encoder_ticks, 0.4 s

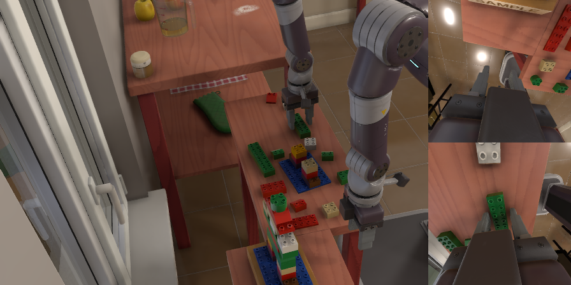R joints -1 58 40 91 0 -9 85, 339 -184 785, 0 0 -100, -99 -10 0, 45. L joints 21 50 34 100 1 -4 -20, 340 296 842, 0 0 -100, 3 -100 0, 45. Torso joints 830. Base. Camera 656 958 1759, -3 -75 -65, -98 15 -12
2038,2705,2506,3087,2044,1940,3020,45,2287,2613,2436,3187,2062,2005,1816,45,830,0,0,2048

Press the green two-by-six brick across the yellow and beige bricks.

2037,2715,2505,3078,2046,1941,3019,45,2287,2613,2436,3187,2062,2005,1815,45,830,0,0,2048
